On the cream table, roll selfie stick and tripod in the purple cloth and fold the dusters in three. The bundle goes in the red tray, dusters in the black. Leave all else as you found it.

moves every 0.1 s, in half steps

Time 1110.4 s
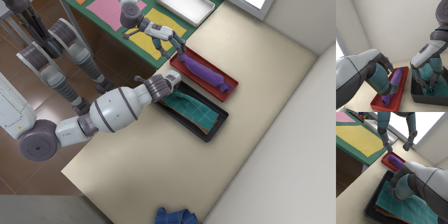C570 R498750372499600499560502580000t522553651i530571654m506567653e385698297 L503728404546581463417554516044t522474653i530410655m506409654e441677542

R493502492512500492500
R492502490512500492500
R492502490510500492500
R493500492510500492500
R494502494508500493500
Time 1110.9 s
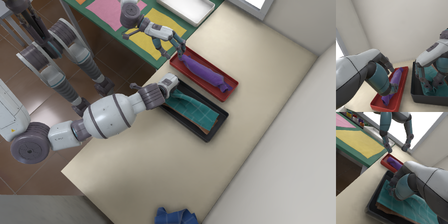C570 R497750370507599509559489580000t522553651i530571654m506567653e378700296 L503728404546581463417554516044t522474653i530410655m506409654e441677542

R496502495507500495500
R499500498
R500500500502500499500
R500500500
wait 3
R501500502
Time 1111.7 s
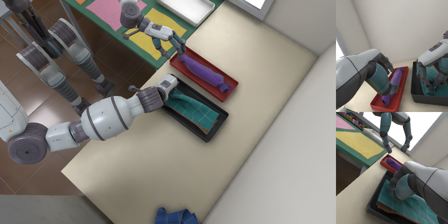C570 R496750369509599511559486580000t522553651i530571654m506567653e375701295 L503728404546581463417554516044t522474653i530410655m506409654e441677542

R501500504
R505500507498500501500
R507502508
R507500508499500503500
R506502506497500503500
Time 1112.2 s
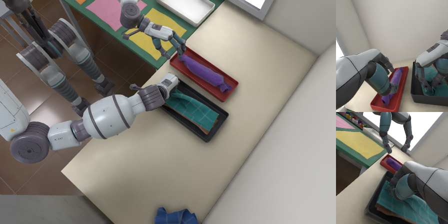C570 R497750371508599510559487580000t522553651i530571654m506567653e377701297 L503728404546581463417554516044t522474653i530410655m506409654e441677541

R506500506
R507502508
R505502507498500501500
R504504505
R503506503
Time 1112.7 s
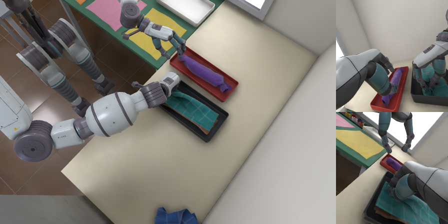C570 R499751372507599508559489580000t522553651i530571654m506567653e380701298 L503728404546581463417554516044t522474653i530410655m506409654e441677541

R501508502
R500508500
R499506498498500501500
R498504501497500503500t500507498i500491497m500499500
R498502501495500504500t500498500i500497499m499503501
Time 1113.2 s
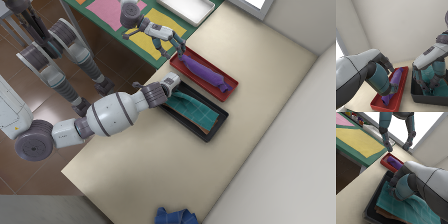C570 R499752372506600508559490580000t522553651i530571654m506567653e380701298 L503728404546581463417554516044t522474653i530410655m506409654e441677541

R498500501493500505500t499492502i500501500m499505502
R499500498493500505500t499491502m500505501
R499500498t499490502i500504501m500504501
R497502497497500503500t500495501i500502501
R497500497t500496500i500503500m500503500
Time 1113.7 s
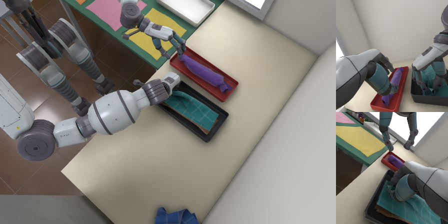C570 R498753372502600503560496580012t521542653i530574655m506573654e382700298 L503728404546581463417554516044t522474653i530410655m506409654e441677541

R497498497t500499500i500501500m500501500
R497500497t500497500i500504500m500504500
R497502497t500499500i500502500m500502500
R497500497t500496500i500504500m500504500
R496500495t500499500i500501500m500501500
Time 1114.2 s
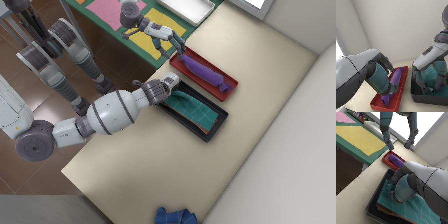C570 R497753371502600503560497580017t521539653i530577655m506577654e381700297 L503728404546581463417554516044t522474653i530410655m506409654e441677542

Rt500496500i500504500m500504500
R499500496t500499500i500501500m500501500
R497500497t500496500i500504500m500504500
R496500495t501499500i500501500m500501500
R496500495t501496500i500504500m500504500
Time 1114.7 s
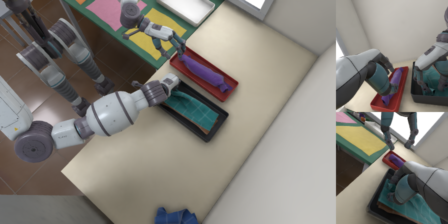C570 R497753370502600503560497580026t521535653i530581655m506581654e380700297 L503728404546581463417554516044t522474653i530410655m506409654e441677542

Rt500499500i500501500m500501500
R497500497t500496500i500504500m500504500
R497500497t500499500i500501500m500501500
R496500495t500496500i500504500m500504500
Rt500499500i500501500m500501500
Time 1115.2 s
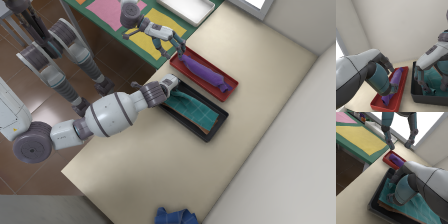C570 R496752369502600503560497580033t521532653i530585655m506585654e380699296 L503728404546581463417554516044t522474653i530410655m506409654e441677542

R497500497t500496500i500504500m500504500
Rt500495500i500504500m500504500
Rm500504500
hold
hold
hold
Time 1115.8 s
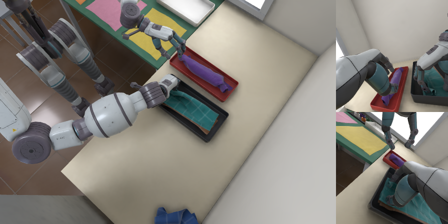C570 R495752369502600503560497580044t521526653i530590655m506590654e379699296 L503728404546581463417554516044t522474653i530410655m506409654e441677542

Rt500501500i500499500m500499500
R503500501t500503500i500498500
R503500503t500504500
R504500505t501511498i500494499m500497499
R504500505t501517497i499489498m500494499
R505498507t502518496i499488498m500494499
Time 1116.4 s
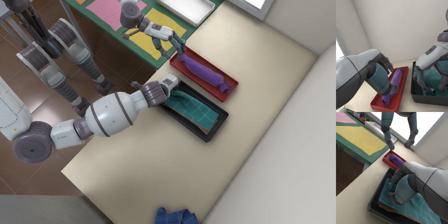C570 R496752369502600503560497580028t522537652i530583654m506587654e380700296 L503728404546581463417554516044t522474653i530410655m506409654e441677542

R505498507t501513497i500491498m500494499
R505498507498500501500t500505499m500496500
R504500505t498489504i500504502m500500501
R504500505t498489504i500504503m500498502
R502500506t499492503i500502502m500497501
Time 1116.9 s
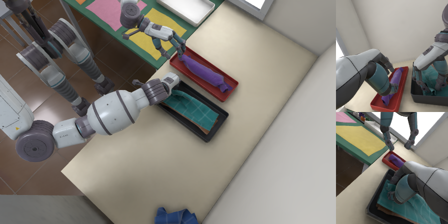C570 R497752371502600502560498580021t521539653i530579655m506581655e382699297 L503728404546581463417554516044t522474653i530410655m506409654e441677541

R503498508t500501500i500499500m500499500
R505498507t501510498i500495498m500498499
R504500505t500503500i500497500m500497500
R503502503t500499500i500500501m500499500
R501502504t500503499i500497499m500498499
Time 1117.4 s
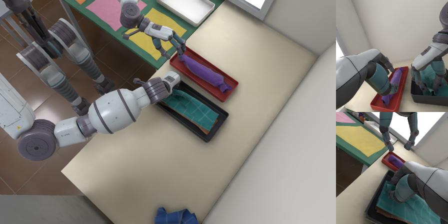C570 R498752372502600502560498580014t521542653i530576655m506577654e383700298 L503728404546581463417554516044t522474653i530410655m506409654e441677541

R501504504t501513496i500491497m500496498
R501506502t502516495i500489496m500495498
R500508500i500493498
R500508500t501506498i500496499m500498500
Rt500503500i500498500m500500501
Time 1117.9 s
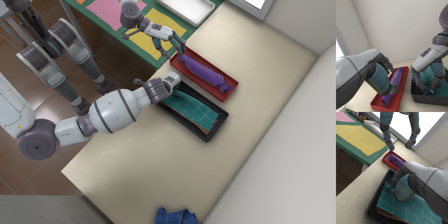C570 R498754373502600502560498580000t522551650i530570653m506572652e383700299 L503728404546581463417554516044t522474653i530410655m506409654e441677541

R497504499498500501500t500501500m500501501
R497502497t500498500i500501500m500502501
R496502495t500494502i500503501m500502501
Rt500487502i500509501m500506501
R496502495t499491502i500506501m500503501
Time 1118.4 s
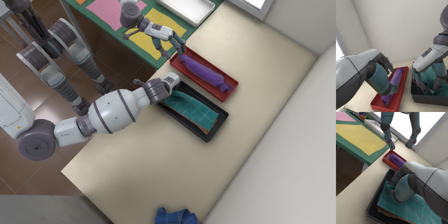C570 R498754372502600501560498580009t522545652i530573654m506576654e382700298 L503728404546581463417554516044t522474653i530410655m506409654e441677542

Rt499489501i500509501m500506501
R496502495m500503501
Rt500490500i500509501m500506500
R496502495t500494501i500505501m500504500
Rt501492501i500507501m500507500
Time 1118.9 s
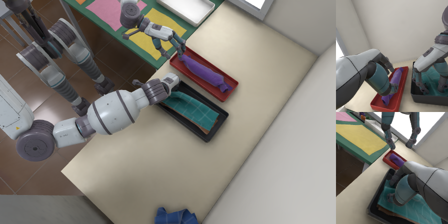C570 R497754371502600501560498580032t521532653i530584655m506583654e382700298 L503728404546581463417554516044t522474653i530410655m506409654e441677542

R498504494t501494501i500506501
R498504494t501492500i500508500m500505500
R496502495t500494500i500506500m500501500
R496502495t500492500i500508500m500503500
hold
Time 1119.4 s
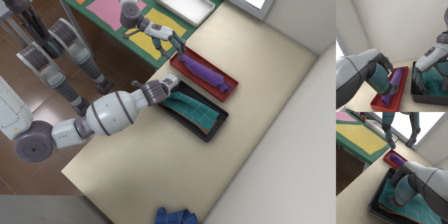C570 R496754370501600501560498580046t521524653i530591655m506590654e381700297 L503728404546581463417554516044t522474653i530410655m506409654e441677542

R499504496t501493500i500507500m500504500
R497504497i500506500m500504500
R496502495t501494500i500505500m500505500
R496502495t500493499i500504499m501506500
R498502494t500494500i500499500m501505500
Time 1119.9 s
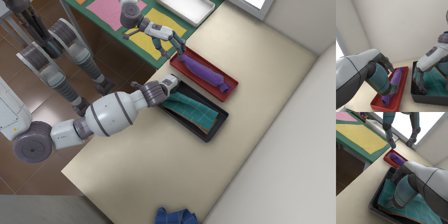C570 R495754369501600501560498580060t522517653i530599654m506596654e380700296 L503728404546581463417554516044t522474653i530410655m506409654e441677542

R498502494t500495500m500502500
Rt500504500i500498500m499498500
Rt501512500i500496500m499496500
R497502499t501519498i500492499m500494499
Rt501517498i500491499m500494499
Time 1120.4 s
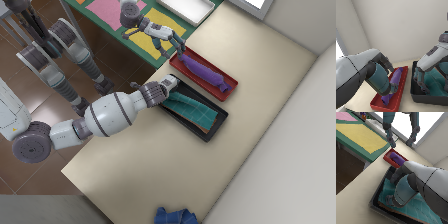C570 R495754368501600501560499580043t522529652i530592654m506593654e379700296 L503728404546581463417554516044t522474653i530410655m506409654e441677541

Rt500509499i500495499
Rt500502500i500498500m500497500
Rt499498501m500498500
Rt499497501i500501501m500498501
Rt499496501m500500501
R503500501t500493501i500504501m500503501
Rt500489501i500506500m500507500
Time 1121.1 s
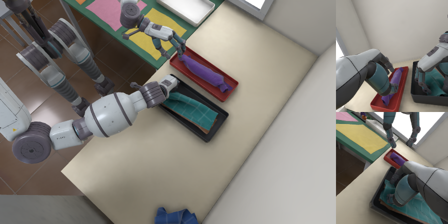C570 R495754368501600501560498580037t522531652i530589654m506589654e379700296 L503728404546581463417554516044t522474653i530410655m506409654e441677542

Rt500489501i500506500m500507500
Rt500491501i500504500m500505500
Rt500493500
Rt500494500
hold
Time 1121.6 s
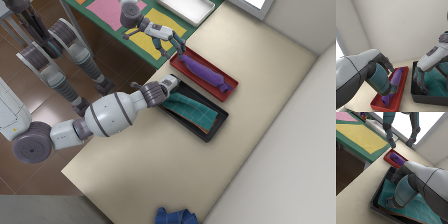C570 R495754368501600501560499580058t521518653i530596655m506596654e379700296 L503728404546581463417554516044t522474653i530410655m506409654e441677542

Rt500496500i500502500m500502500
hold
R501502502t500496500i500503500m500503500
hold
R503502503t500496500i500502500m500502500
hold
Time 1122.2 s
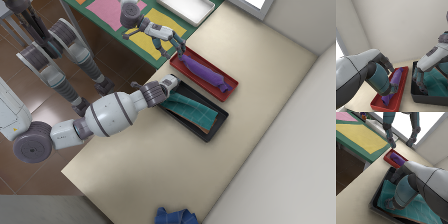C570 R495754369501600501560499580065t521514653i530599655m506600654e380700296 L503728404546581463417554516044t522474653i530410655m506409654e441677541

R503500503t501497500i500502500m500502500
Ri500502500
R501500504t500497500i500503500m500503500
R501502504t500498500
Rt500497500i500503500m500503500
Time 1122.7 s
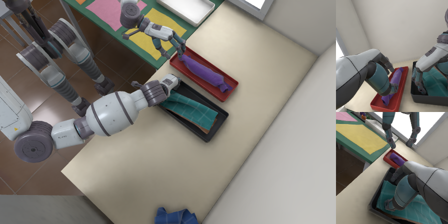C570 R496754369501600501560499580071t521511653i530602655m505602654e380700297 L503728404546581463417554516044t522474653i530410655m506409654e441677541

R503500501
R503500501i500502500m500502500
hold
R501502502
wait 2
Rt500501500
hold
R500500500t500502500
